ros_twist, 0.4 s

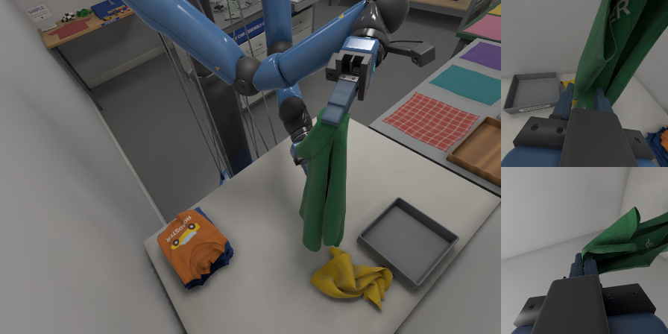R 606 -127 514, 29 -89 -35, -11 33 -94, 6. L 583 -86 258, 87 -33 -37, -36 -93 0, 40. Base. Camera 790 -385 796, -56 28 -78, 61 78 -16

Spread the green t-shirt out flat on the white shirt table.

right_twist: {linear: {x: 0.000, y: 0.000, z: 0.000}, angular: {x: 0.00, y: 0.00, z: 0.00}}
right_gripper: {position: 0.005}
left_twist: {linear: {x: 0.049, y: -0.015, z: -0.024}, angular: {x: 0.00, y: 0.00, z: 0.00}}
left_gripper: {position: 0.038}
cmd_vel: {linear: {x: 0.000, y: 0.000}, angular: {z: 0.000}}
